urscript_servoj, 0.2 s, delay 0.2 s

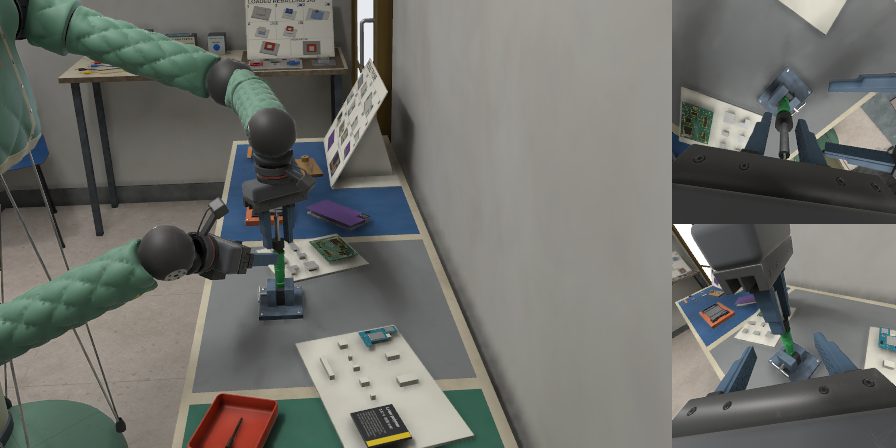R joints 2 34 1 115 81 -59 136, 703 -297 143, 54 76 -37, 81 -58 0, 80. L joints 70 3 -81 83 -111 95 22, 742 -244 145, 0 0 -100, -81 -58 0, 34. Torso joints 779. Base. Camera 902 -1485 743, -4 91 -42, 100 3 -2
servoj([0.0285, 0.5981, 0.0112, 2.0142, 1.4195, -1.0288, 2.3747]) # right
rq_move(69) # right
servoj([1.2234, 0.0595, -1.4064, 1.4400, -1.9435, 1.6508, 0.3886]) # left
rq_move(176) # left
set_torso([0.779])
set_base([0.000, 0.000, 0.0000])

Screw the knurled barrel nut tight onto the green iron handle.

servoj([0.0283, 0.5980, 0.0116, 2.0135, 1.4206, -1.0289, 2.3739]) # right
servoj([1.2232, 0.0586, -1.4071, 1.4388, -1.9420, 1.6526, 0.3887]) # left
rq_move(255) # left
